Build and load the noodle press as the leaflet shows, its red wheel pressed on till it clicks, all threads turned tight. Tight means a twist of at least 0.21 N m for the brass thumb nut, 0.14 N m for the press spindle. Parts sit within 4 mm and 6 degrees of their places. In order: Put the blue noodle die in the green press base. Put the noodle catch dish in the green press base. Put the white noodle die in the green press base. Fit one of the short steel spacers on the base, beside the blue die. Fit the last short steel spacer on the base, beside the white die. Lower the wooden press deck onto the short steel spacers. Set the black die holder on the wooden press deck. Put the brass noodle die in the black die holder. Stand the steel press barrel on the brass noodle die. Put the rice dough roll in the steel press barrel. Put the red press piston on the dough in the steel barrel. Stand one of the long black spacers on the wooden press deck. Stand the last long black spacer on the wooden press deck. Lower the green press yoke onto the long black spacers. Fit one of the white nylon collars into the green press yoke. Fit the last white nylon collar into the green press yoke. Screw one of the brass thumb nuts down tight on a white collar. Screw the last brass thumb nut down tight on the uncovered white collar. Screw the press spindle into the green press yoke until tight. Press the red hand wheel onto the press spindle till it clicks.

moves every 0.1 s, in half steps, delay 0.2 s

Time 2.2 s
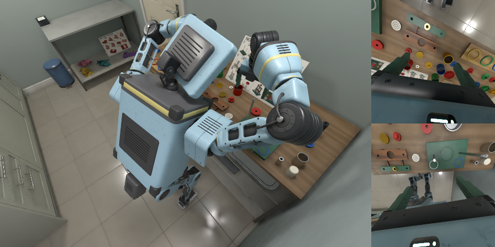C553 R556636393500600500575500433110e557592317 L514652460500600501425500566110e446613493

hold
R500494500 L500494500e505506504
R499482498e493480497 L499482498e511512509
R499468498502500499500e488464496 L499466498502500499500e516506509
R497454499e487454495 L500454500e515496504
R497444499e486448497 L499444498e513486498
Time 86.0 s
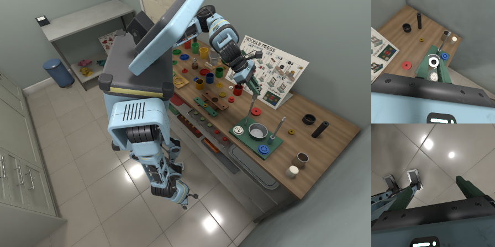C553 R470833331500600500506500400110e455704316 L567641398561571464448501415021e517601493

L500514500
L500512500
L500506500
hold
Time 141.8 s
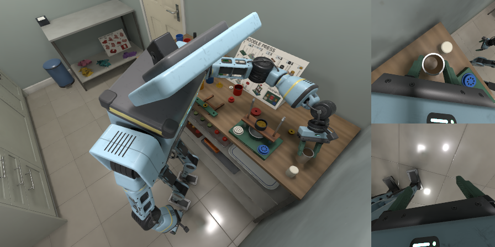C553 R458833294500600500462500408110e438704287 L618688340491587451402501520048e575634427

L488460588500512500500e496478583
L479460597500514500500
L472454597500514500500
L462448592498514501500
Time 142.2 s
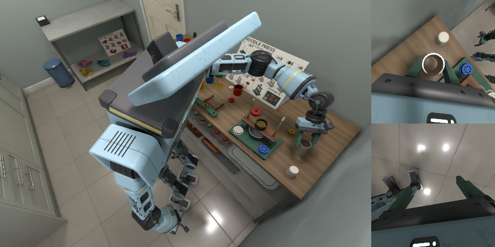C553 R458833294500600500462500408110e438704287 L617683352489587452403502525048e574631439

L446450584501516502500
L431450572501516502500
L414450552500516500500
L403454533500516500500e469480558
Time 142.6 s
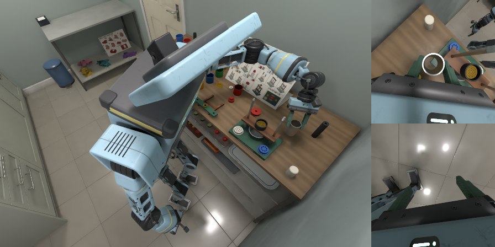C553 R458833293500600500462500408110e438704286 L609673373484587454406502535048e569627459

L398464522501516502500e471482549
L402478517499514503500e474490540
L429504510498512501500
L460520506500510500500
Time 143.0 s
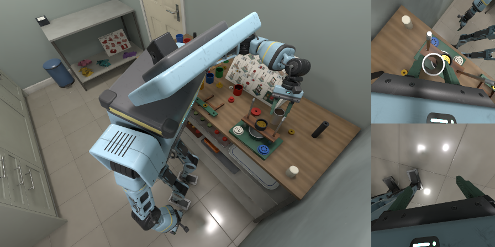C553 R458833294501600500462500408110e438704287 L588664381479587456411502546048e562623473

L484520501501506502500
hold
hold
hold
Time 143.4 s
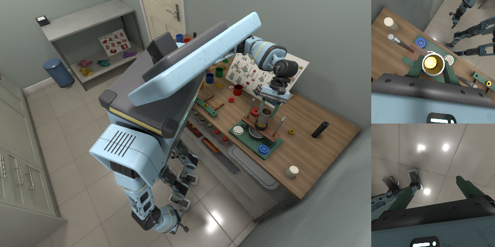C553 R458833294500600500462500408110e438704287 L578667383476587457415501552048e560624477

L499510498
L499520498
L499522498
L500518500
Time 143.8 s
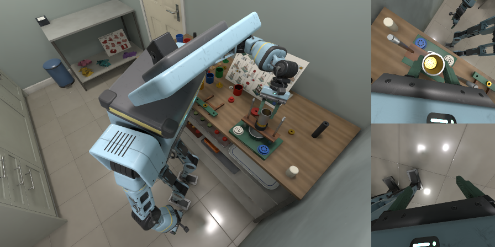C553 R458833294501600500462500408110e438704287 L578667383475587457415501552048e560624477

L500518500
L500516500
L500508500
hold
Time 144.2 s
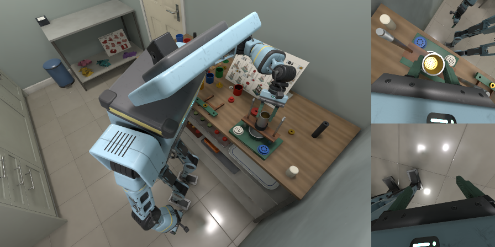C553 R458833294500600500462500408110e438704287 L578672383475587457415501552048e560626477

hold
L498504501500500500513
hold
L500502500
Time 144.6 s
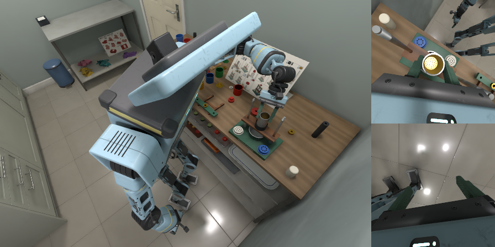C553 R458833294500600500462500408110e438704287 L578673383475587457415501552049e560626477

hold
L500496500
L499472498
L494448495500494500500e500476500
L480448478502470499500e496466505
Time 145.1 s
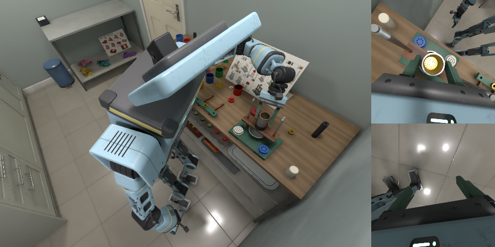C553 R458833294500600500462500408110e438704287 L578673383475587457415501552061e560627477

L464458462504446499500e498470501
L461466454504436499500e505472489
L470476453506434501500e515472475
L478484454506434501500e522470461
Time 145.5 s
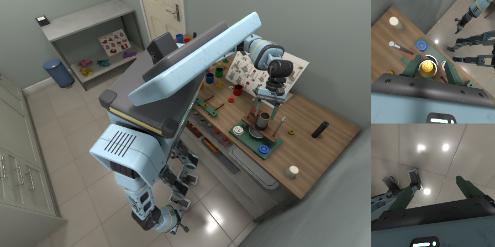C553 R458833294501600500462500408110e438704287 L573663378485588454405501532061e560621477

L493492451506430501500
L516498445506424501500
L535508442505420504500
L557514439506412505500e536476395
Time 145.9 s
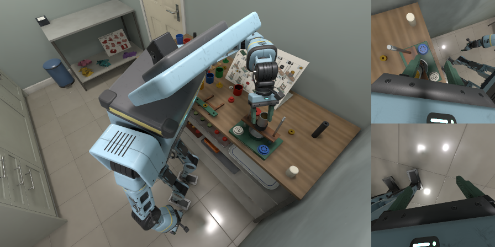C553 R458833294501600500462500408110e438704287 L569659368509590456402501482061e564614469

L574520434506404505500e532480378
L578524434505404507500e523488372
L577526435503404508500
L572522438502408506500
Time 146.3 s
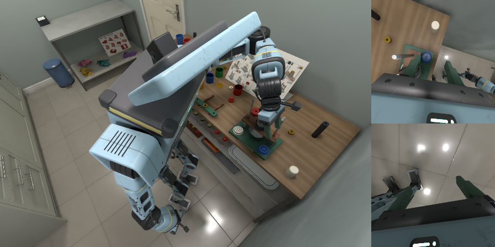C553 R458833294501600500462500408110e439704287 L580662354529592474433500426061e572610445

L567524442502412506500
L560530449500416507500
L548536457499420506500
L540542463499422506500e476524405
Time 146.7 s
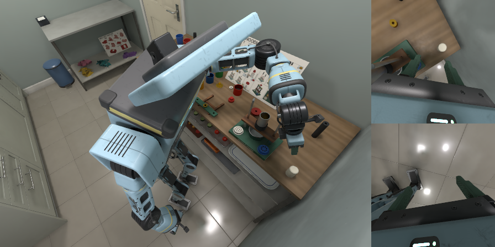C553 R458833294500600500462500408110e438704286 L596667340534594498497499400061e573611418

L531556471497418507500e471532408
L521568481495414506500
L509570489495426503500
L502560496497446502500
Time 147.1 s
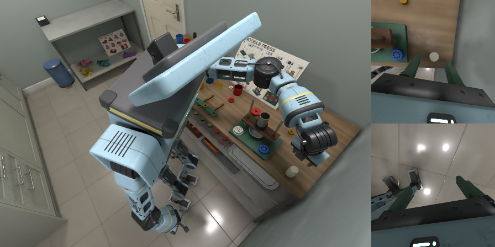C553 R458833294500600500462500408110e438704286 L605676331525596516555500417061e568617396

L498534501498470501500
hold
hold
hold
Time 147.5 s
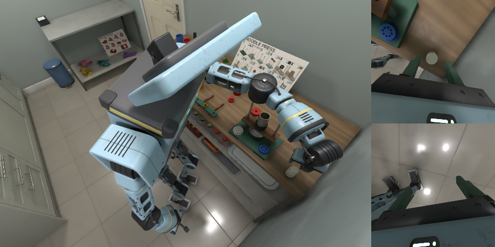C553 R458833294500600500462500408110e438704287 L606688330514597522585500447061e564626386

L502518499498500501497
L500536500
L500542500500500500497
L501538502
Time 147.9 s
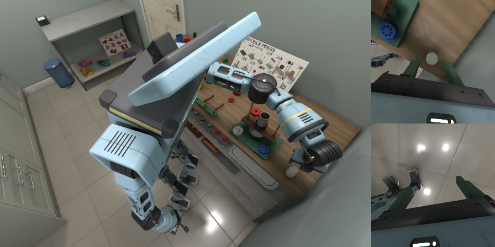C553 R458833294501600500462500408110e438704287 L606690330514597521585499448058e563627386

L500534500500500500497
L500528500
L500516500
hold
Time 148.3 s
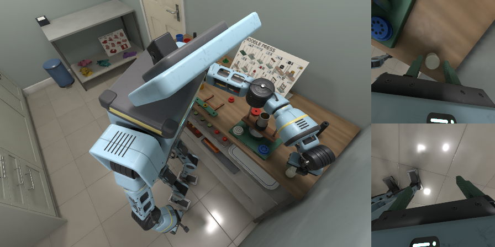C553 R458833294500600500462500408110e438704287 L606698330514597521585500448052e563632385

hold
L500498500500500500497
L500500500500500500496
L500500500
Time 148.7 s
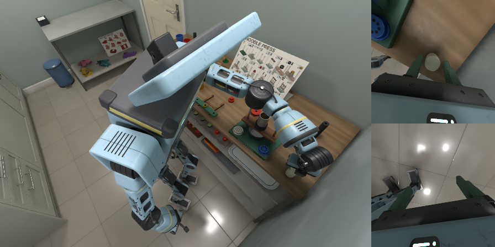C553 R458833294500600500462500408110e438704287 L606700330514597521585500448052e562633385

L500500500500500500497
hold
L500500500500500500497
hold
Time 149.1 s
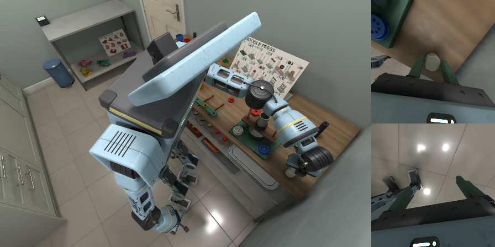C553 R458833294500600500462500408110e438704287 L606700330514597521585500448045e562633385

L500500500500500500497
hold
L500500500500500500497
hold
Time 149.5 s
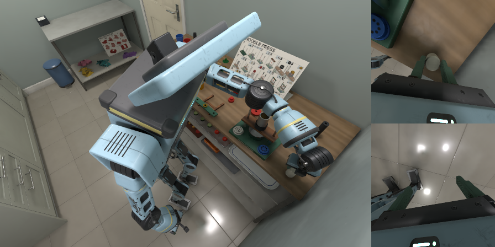C553 R458833294500600500462500408110e438704287 L606700330514597521585500448039e562633385

hold
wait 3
L500500500500500500497
L500500500500500500496
L500500500500500500509
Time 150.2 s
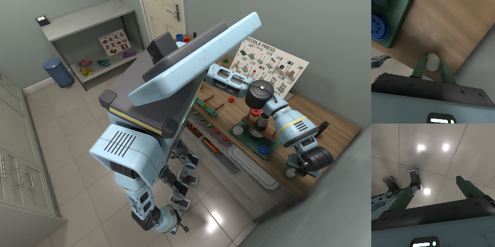C553 R458833294500600500462500408110e438704287 L606700330514597521585500448036e562633385

L500500500500500500497
hold
hold
L500500500500500500496
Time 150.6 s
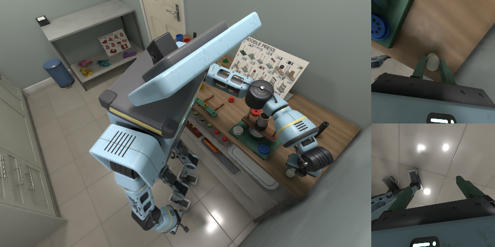C553 R458833294500600500462500408110e438704287 L606700330514597521585500448034e562633385

L500500500500500500509
L500500500500500500497
hold
L500498500
L500492500500500500496
L500480500500500500509
L500464500
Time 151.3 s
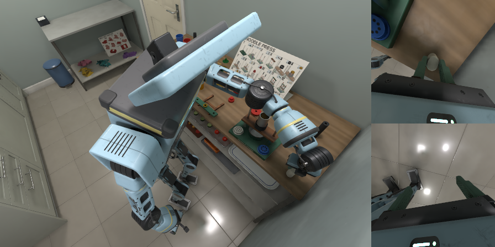C553 R458833294500600500462500408110e438704287 L606700330514597521585500448031e562633385

L500452500
L500442500
L500438500
L500444500
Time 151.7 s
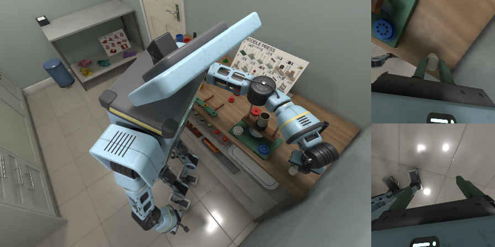C553 R458833294501600500462500408110e438704287 L606691330514597521585499448031e563629386

L500460500
L500480500
hold
L501498502
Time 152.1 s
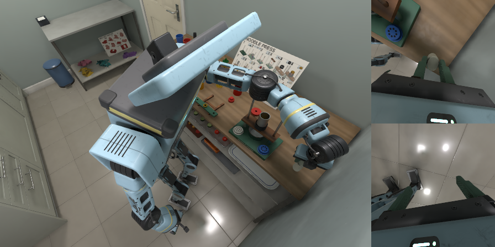C553 R458833294501600500462500408110e438704287 L606681330514597521585499448031e564623387

hold
hold
hold
B501499503
B503497513
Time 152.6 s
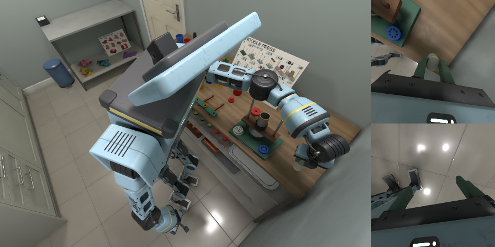C553 R458833294500600500462500408110e438704287 L606681330514597521585500448031e564622387

B506495527
B509493541
B512490553
B514488562
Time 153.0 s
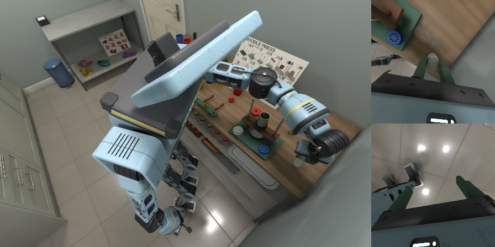C553 R464833292501600500467500406110e443704284 L609680337513597522588499452031e564622390

B515487568
B516487571
L500500500 B516487571
B516487569
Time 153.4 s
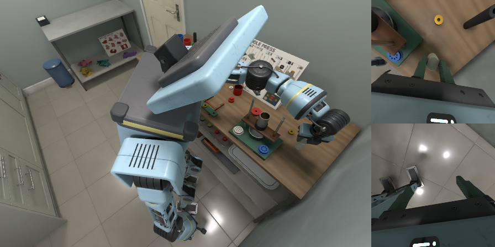C553 R484833287501600500486500401110e463704276 L618681359508597524596499470031e563622402

B514488564
B512490554
B510492543
B507494531
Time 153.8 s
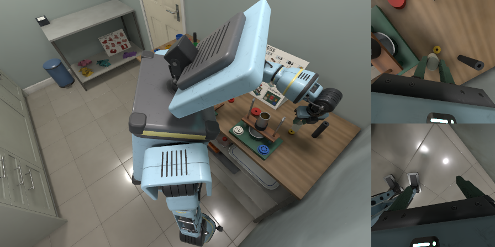C553 R506833286500600500507500400110e488704271 L622681384503597525600500491031e560622416

B503497517
hold
hold
hold
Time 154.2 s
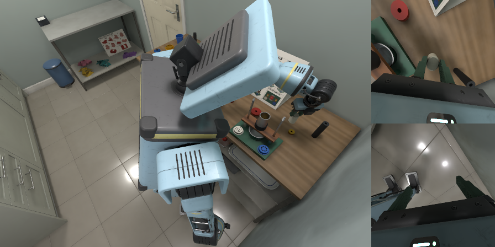C553 R514833287500600500515500401110e500704271 L622681395501597525600500499031e557622422

hold
L497472499500528500500
L491444497500556500500
L474434494500570500500
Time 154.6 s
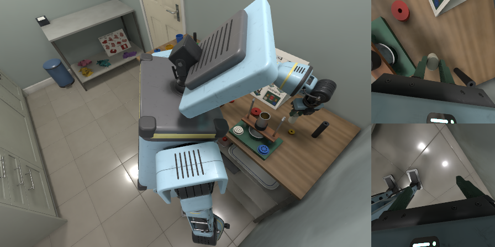C553 R514833287500600500514500401110e500704271 L622680394501597525600500496031e557622422

L457442491500574500500
L442444487500578500500
L430448483499584503500
L423450480501586502500
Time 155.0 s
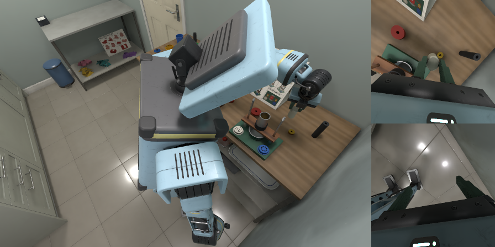C553 R514833287500600500515500401110e500704271 L615666393515596522583499445031e555613435

L420450480501586502500
L418452479499586503500
L418454479498586501500
L423464480500586500500
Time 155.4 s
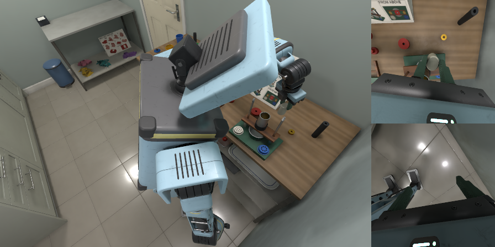C553 R514833287500600500514500401110e500704271 L598655389525596509532501405031e549606450

L430476480501588502500e479496536
L450500484499576503500e484508530
L473522489498558501500
L489524495500536500500
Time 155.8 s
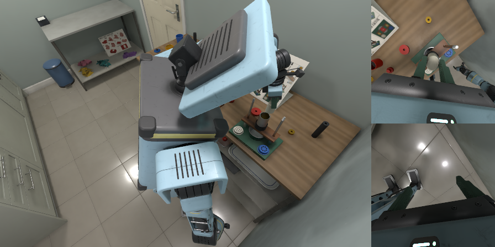C553 R514833287500600500514500401110e500704271 L582649385526596493467502406031e543604461

L499510498500514500500
L500500500
hold
hold
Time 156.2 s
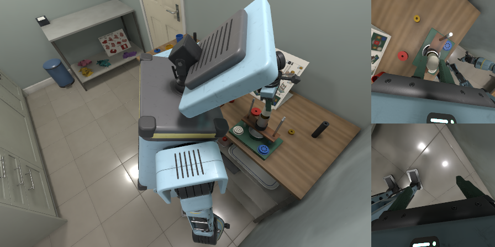C553 R514833287500600500515500401110e500704272 L580652384524596487447501415031e542607464

L500508500
L502516499501500502500
L502520499
L500518500
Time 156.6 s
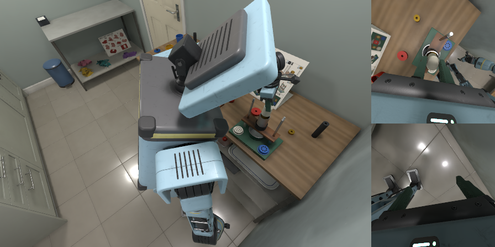C553 R514833287500600500514500401110e500704272 L579654384523596487448501415031e542608464

L500522500
L500528500
L498532501
L500532500
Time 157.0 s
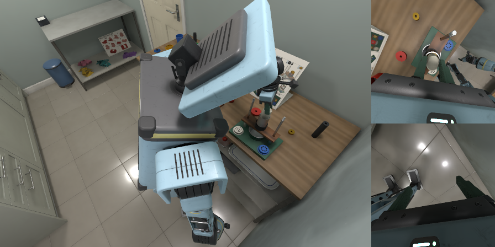C553 R514833287500600500514500401110e500704272 L580658384523597487447501415031e543610464

L500528500
L500524500
L500516500
hold
